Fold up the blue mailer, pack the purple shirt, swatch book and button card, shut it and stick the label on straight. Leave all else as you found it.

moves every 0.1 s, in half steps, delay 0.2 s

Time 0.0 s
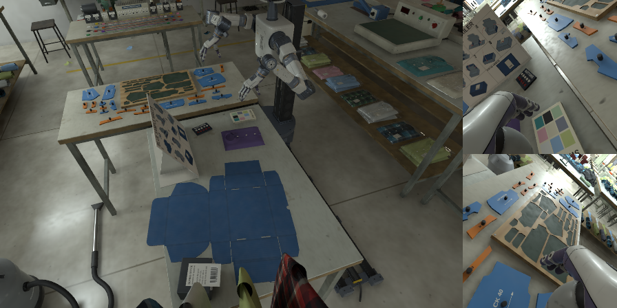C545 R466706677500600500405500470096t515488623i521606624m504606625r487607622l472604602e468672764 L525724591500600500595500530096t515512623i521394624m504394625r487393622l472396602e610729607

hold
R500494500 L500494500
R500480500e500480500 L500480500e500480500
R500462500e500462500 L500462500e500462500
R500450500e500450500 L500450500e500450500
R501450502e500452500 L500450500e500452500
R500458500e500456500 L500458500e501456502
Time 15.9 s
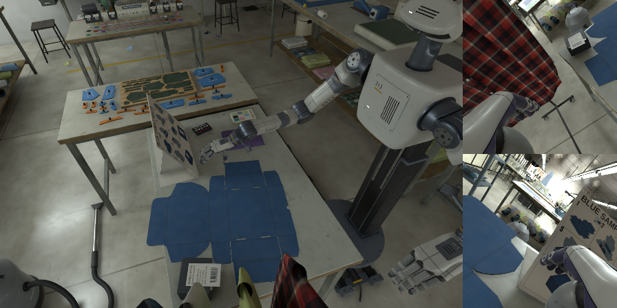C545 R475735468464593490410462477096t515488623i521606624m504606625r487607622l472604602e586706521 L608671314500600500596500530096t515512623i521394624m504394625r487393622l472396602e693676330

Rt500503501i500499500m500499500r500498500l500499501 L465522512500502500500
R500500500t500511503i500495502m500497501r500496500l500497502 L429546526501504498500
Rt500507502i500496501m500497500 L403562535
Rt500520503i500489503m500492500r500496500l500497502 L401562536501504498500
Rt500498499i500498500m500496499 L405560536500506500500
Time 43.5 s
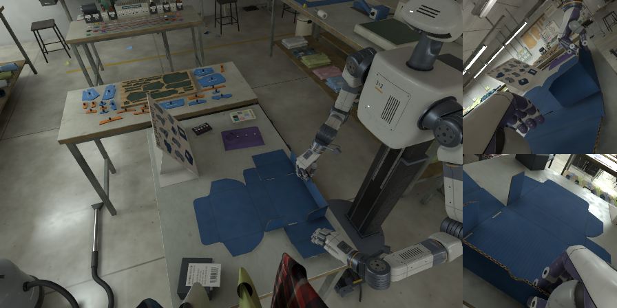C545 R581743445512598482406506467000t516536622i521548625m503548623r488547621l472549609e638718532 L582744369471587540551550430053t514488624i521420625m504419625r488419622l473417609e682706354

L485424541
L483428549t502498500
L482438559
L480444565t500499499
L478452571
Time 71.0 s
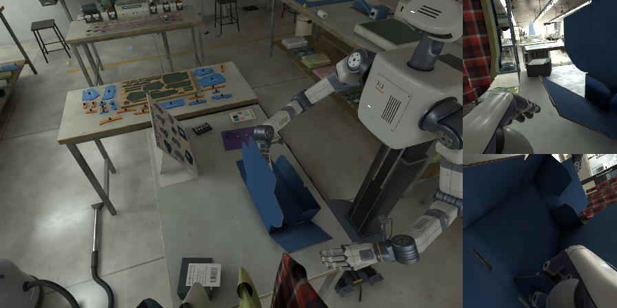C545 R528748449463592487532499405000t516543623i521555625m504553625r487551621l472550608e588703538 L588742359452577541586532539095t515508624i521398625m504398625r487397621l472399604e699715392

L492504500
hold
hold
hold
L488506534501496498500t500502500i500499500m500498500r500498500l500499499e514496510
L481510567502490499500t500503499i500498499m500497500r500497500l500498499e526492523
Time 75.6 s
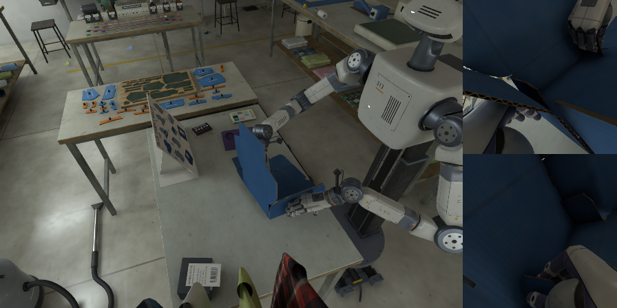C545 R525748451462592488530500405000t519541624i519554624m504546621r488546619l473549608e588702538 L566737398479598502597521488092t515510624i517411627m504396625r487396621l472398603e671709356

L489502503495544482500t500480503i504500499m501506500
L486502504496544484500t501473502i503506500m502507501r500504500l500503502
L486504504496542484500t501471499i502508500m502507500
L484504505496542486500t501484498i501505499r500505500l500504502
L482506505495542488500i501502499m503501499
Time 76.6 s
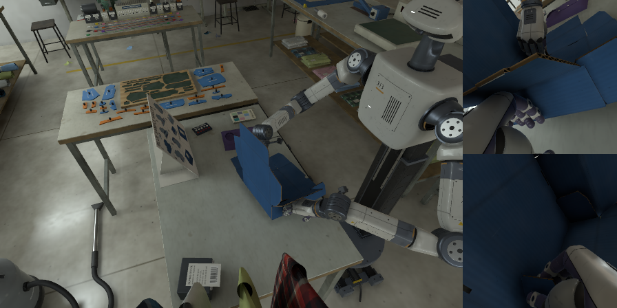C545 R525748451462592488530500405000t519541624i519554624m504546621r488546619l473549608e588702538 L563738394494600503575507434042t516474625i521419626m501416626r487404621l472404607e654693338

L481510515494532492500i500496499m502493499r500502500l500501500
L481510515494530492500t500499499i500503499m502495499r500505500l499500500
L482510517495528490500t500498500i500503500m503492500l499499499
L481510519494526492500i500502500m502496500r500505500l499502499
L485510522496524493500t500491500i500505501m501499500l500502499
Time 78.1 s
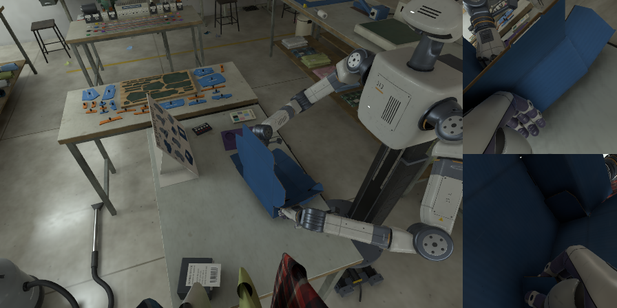C545 R525749452461591489530501405000t522540624i519552624m505543620r488546619l478548607e588702539 L558748394497600504532505405034t515478624i521428625m504432625r488429622l473425609e640693342

L492508512t502479495i500510498m500506498r500504500l500505500
L495500509t503467488i500518495m500508497
L496500505493500496500t503472488i500517495m500507497r500504500l500505500
L498498501t503478489i499514495m500508497
L497498497t501490496i499509497m500505499r500504500l500506500
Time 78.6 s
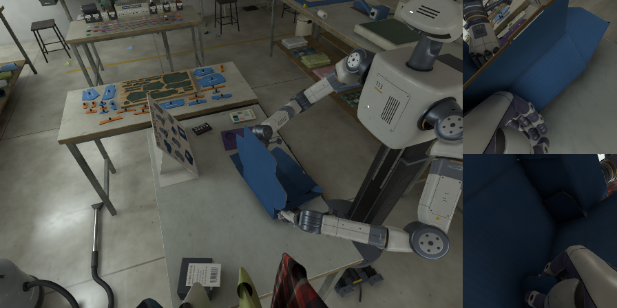C545 R525749452462592489530501405000t522540624i519553624m505544620r488546619l478549608e588702539 L558751394498600503531503405000t517452617i521442622m504441623r488435621l473431609e639694344

L497498495t500498501i499507499m500502501
L497500495t500506503i500503500m500499502r500505500l500505500
L497500495t499512505i501500501m500498502
L497498495t498515506i501496502m500497502r500502500
Li501499502m500498502r500501500l500501500
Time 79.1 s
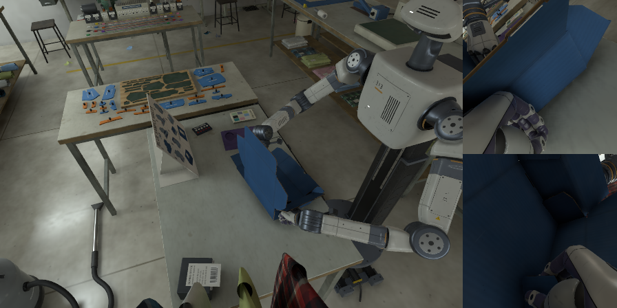C545 R526749451462592488531501405000t522541623i519553624m505544620r488546619l478549608e588702538 L558751393499600501531501405000t516451618i521441624m504445623r488441621l472439609e639694343

Li500501501
Lt501501500i500501500r500503500l500504500
Lt502486495i499507497m500504498r500504500l500504500
Lt504471487i499515494m500508496
Lt506462478i499521490m500512494
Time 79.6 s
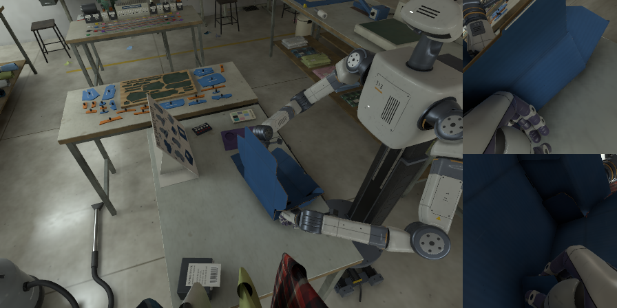C545 R526749451462592488531501405000t522541623i519553624m505544620r488546619l478549608e588702538 L559751392499600501531501405007t515464623i521441625m504443625r488444621l472442609e639694343

Lt505472483i499516492m500508496
Lt504483490i501514494m501505498r500501500l500501500
Lt503491495i504510497m501503500
Lt501499499i500506499m501501501r500502500l500502500
Lt499507502i499501500m500499501
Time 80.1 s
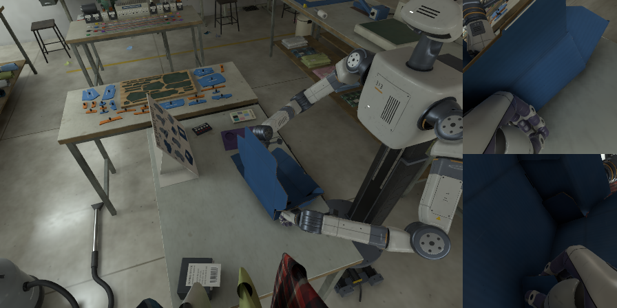C545 R526749451462592488531501405000t522541623i519553624m505544620r488546619l478549608e588702538 L559751392499600501531501405000t515448618i521443624m504448623r488446621l472444609e639694343

Lt499512503i500498501m500497501
Lt499510503i500498501
hold
Lt501490497i499506498m500503499
Lt504473487i499516493m500508496
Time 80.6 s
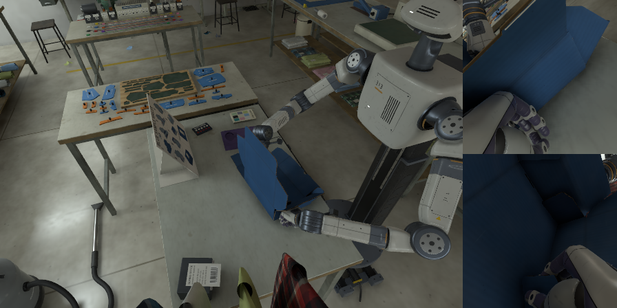C545 R526749451462592488531501405000t522541623i519553624m505544620r488546619l478549608e588702538 L559751392499600501531501405001t515460621i522441626m504446624r488448621l472446609e639694343

Lt506464478i499521489m500511494
Lt505472482i498517491m501508495
Lt503483490i500514494m501505498
Lt503491495i505511497m501502500
Lt501499498i504506498m500501500
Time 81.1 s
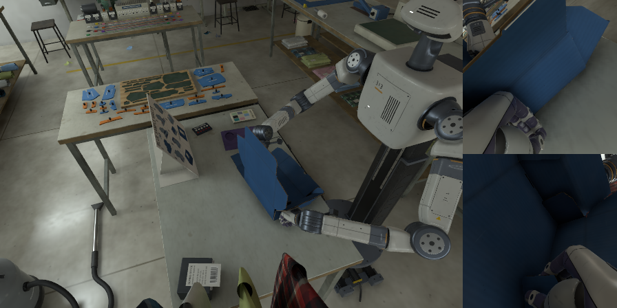C545 R526749451462592488531501405000t522541623i519553624m505544620r488546619l478549608e588702538 L558751392499600501531501405000t515448617i516443624m504449623r488448621l472446609e639694343

Lt500507502i501501501m500499501
Lt499513504i500497502m500497502l500501500
hold
Lt499505501i500500499m500499500
Lt502483492i499511495m500505497
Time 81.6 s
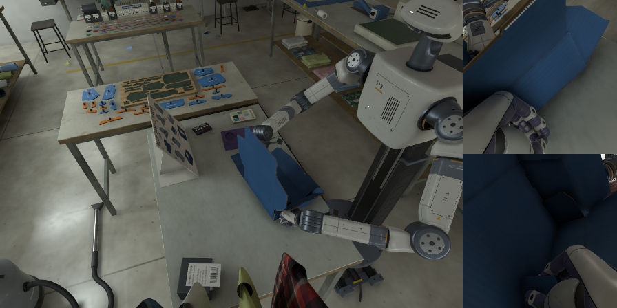C545 R526749451462592488531501405000t522541623i519553624m505544620r488546619l478549608e588702538 L558751392499600501531501405000t515457620i522442626m504448625r488448621l472447609e639694343

Lt505467482i498520490m501509495
Lt505467481i499519490m501509495
Lt504478488i499515493m501506497
Lt503487493i502512496m500504498
Lt501495496i504508498m500502499
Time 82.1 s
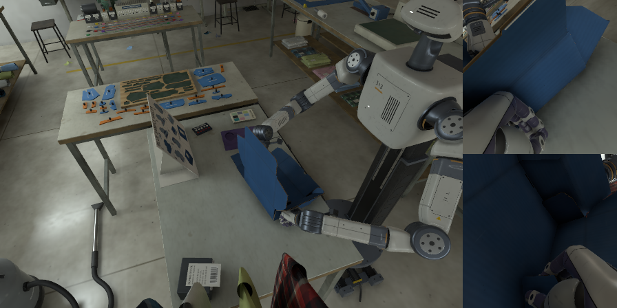C545 R526749451462592488531501405000t522541623i519553624m505544620r488546619l478549608e588702538 L559751392499600501531501405000t515449617i517444624m505449623r488448621l472447609e639694343

Lt500503500i500503500m499500500
Lt499511503i500498501m500498501
Lt498512503i500496501m500497501
Lt499510503i500497501
Lt501493498i500505498m500502499
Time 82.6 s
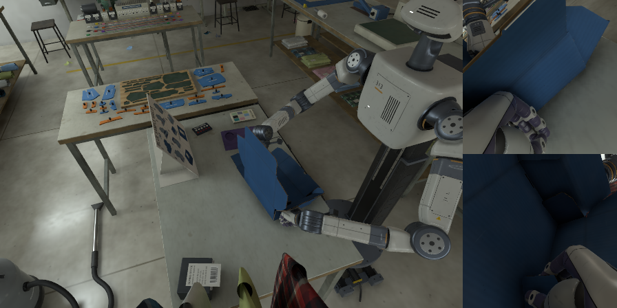C545 R526749451462592488531501405000t522541623i519553624m505544620r488546619l478549608e588702538 L559751392499600501531501405000t515454619i522443626m504448624r488448621l472447609e639694343

Lt504474488i499516493m500507496
Lt506464479i498522489m501510495
Lt504473484i498516492
Lt503484491i498512495m500505498
Lt501492495i499508497m499503499
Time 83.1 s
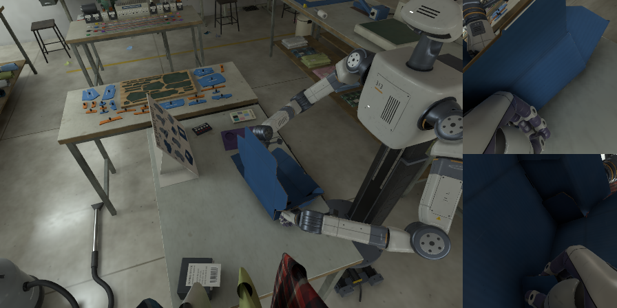C545 R526749451462592488531501405000t522541623i519553624m505544620r488546619l478549608e588702538 L559751392499600501531501405000t516448617i522446624m505449623r488448621l472447609e639694343

Lt500499498i499504499m499501500
Lt499507502i500500501m500499501r500501500
Lt499513504i500496502m500497501
hold
hold
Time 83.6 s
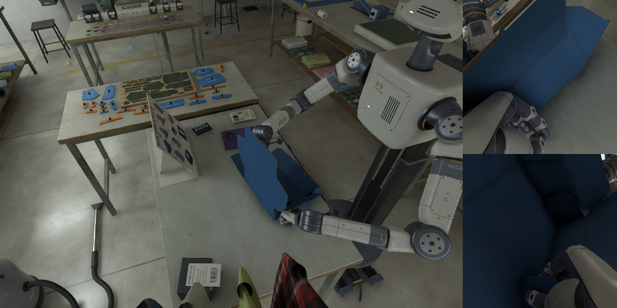C545 R526749451462592488531501405000t522541623i519553624m505544620r488546619l478549608e588702538 L559751392499600501531501405000t515452618i522444626m504450624r488449621l472447609e639694343

Lt501489496i499507497m501503499
Lt504471486i499517492m501508496
Lt506464479i498522489m501510495
Lt504474485i498515492m500508496
Lt502485491i498511495m500506497
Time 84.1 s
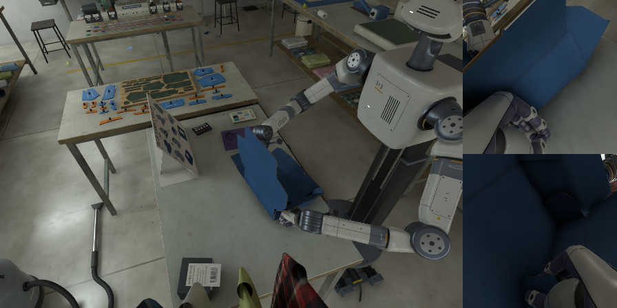C545 R526749451462592488531501405000t522541623i519553624m505544620r488546619l478549608e588702538 L559751392499600501531501405000t515452618i522446624m504449624r488449621l472447609e639694343

Lt501493495i500507497m500503498
Lt500501499i499502500m501501500
Lt499508503i499498502m500499501
L504498487t499508503i500498502r500499500l500499500
L516496461501496498500t498511503i500498501m500497501r500497500l500497500
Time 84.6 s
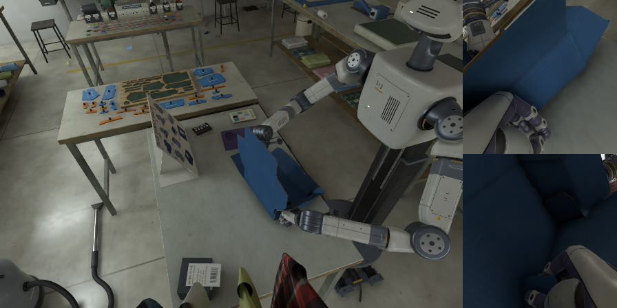C545 R526749451462592488531501405000t522541623i519553624m505544620r488546619l478549608e588702538 L559751392499600501531501405000t515450617i523445625m504449624r488449621l472447609e639694343

L528496437502494499500t498514503i501496501m500493501r500493500l500494500
L531496426504492501500t499512503i499496501m500493501r500493500l500494500
L534498425504492501500t500509503i499495500m500492501r500492500l500493500
L534500425504492501500m500494500l500495500
L531498432504490499500t501504501i499496499m500495500r500495500l500494500
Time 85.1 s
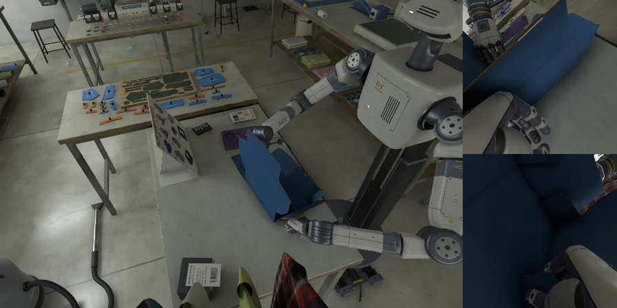C545 R526750451463592488531500405000t522543623i519554625m504546621r488546619l476549608e588703538 L564750381499600502535503406010t513466622i523440627m504442625r488442621l472441609e646691338

L529498440506488500500
L526498449507484498500t501504500i500496499m500496500r500495500l500495500
L522500461509482497500t500503501i500497500
L520498469509478497500t500504501i500495500m500495500r500495500l500495500e536482484
L519498472511476497500i499497500m500497500
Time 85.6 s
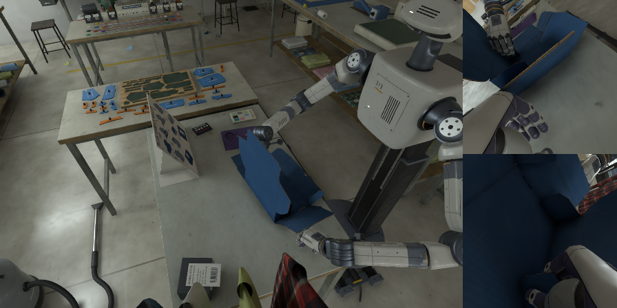C545 R526750451463592488531500405000t522543623i519554625m504546621r488546619l476549608e588703538 L572749367498600507544507411022t515472623i521435626m504435625r488435621l472433609e658687332

L521496473512476495500t501504500i500496499m500495500r500495500l500495500
R505518497 L520498475512476495500
L518498474512476495500t500505500i500495500m500495500r500495500l500495500
R505516497 L520498475510476495500
L520498475512476495500t500505500i500495500m500495500r500495500l500495500
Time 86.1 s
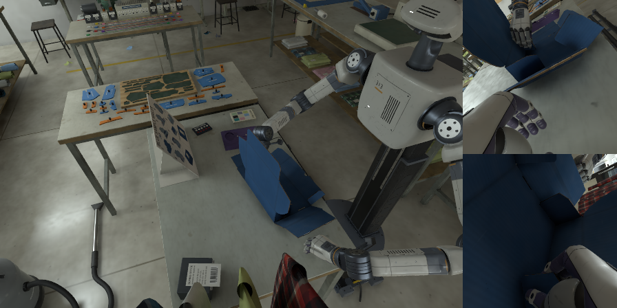C545 R526750451463592488531500405000t522543623i519554625m504546621r488546619l476549608e588703538 L577748361499599516561513422033t515477624i521429625m504429625r488428621l473427609e667683329

R505514497 L520498475511476497500t500504500
L520498477511476497500t500506500i500495500m500495500r500495500l500495500
R505512497 L520496477511476497500
L519498481511476497500t500505500i500495500m500495500r500495500l500495500
R505510497t499537476i500477488m500494497l499500501 L518498483511474497500
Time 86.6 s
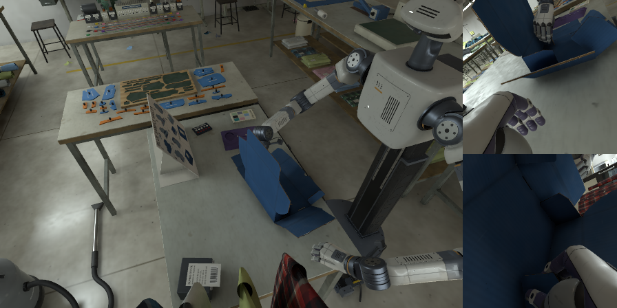C545 R526749451463592488531500405000t522543623i519554625m504546621r488546619l476549608e588703538 L582747355498597525576518438047t515484624i521422625m504422625r488422621l472420609e675680327

R505508497 L517498486513472498500t500505500i500495500m500495500r500495500l500495500
R505506497 L516498488513472500500
R505504497t499537477l498500500 L514498494512470502500t501506500i500495500m500495500r500495500
L515498498512470502500i500496500l500498500
R503502497 L514498502513470504500t500505500i500495500m500495500r500495500l501497499e535486502
